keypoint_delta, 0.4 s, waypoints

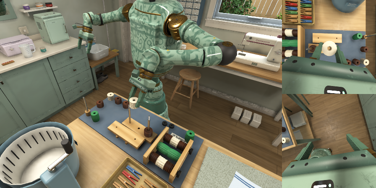R -409 430 1061, -30 90 -32, -73 0 68, 110. L -30 452 519, -37 86 -34, -67 0 74, 40. Base. Camera 650, 0 62 79, 100 0 0

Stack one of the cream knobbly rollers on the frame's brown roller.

R500500500500500500500500500 L597508482507500494494500508 B500500500
